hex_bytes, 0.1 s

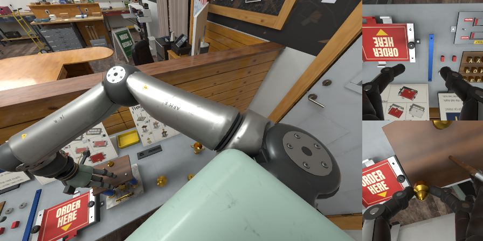R -371 569 136, 1 100 -1, 99 -1 14, 21, tips 0 -22 144, 23 78 145, 0 17 146, -23 78 145. L -673 525 -39, 1 100 0, -94 0 -34, 55, tips 0 37 145, 23 -102 129, 0 -36 147, -23 -103 129. Base. Camera 786, 0 75 66, 100 0 0

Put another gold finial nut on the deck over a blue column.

7FF8008067F77FC802F328008008008008008008008008008008008008008008008008008008EE800800800800800800800800800800800800800800800
